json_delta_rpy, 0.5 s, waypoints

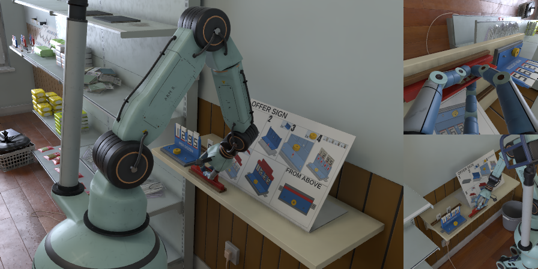R 348 135 903, 1 66 -75, 51 64 57, 5, tips 0 -9 147, 8 4 148, -12 8 148. Base. Camera -404 -780 1527, 57 72 -38, 79 -61 3

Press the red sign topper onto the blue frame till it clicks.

{"arm": {"position": {"x": 0.3, "y": -0.2, "z": -0.1}, "grip": 0.22, "thumb": {"thumb_x": 0.0, "thumb_y": 26.4, "thumb_z": -19.5}, "index": {"index_x": -32.7, "index_y": -18.5, "index_z": -29.8}, "middle": {"middle_x": 34.7, "middle_y": -20.3, "middle_z": -29.2}}, "base": {"forward": -0.1, "left": 0.0, "turn_left": 0.0}}
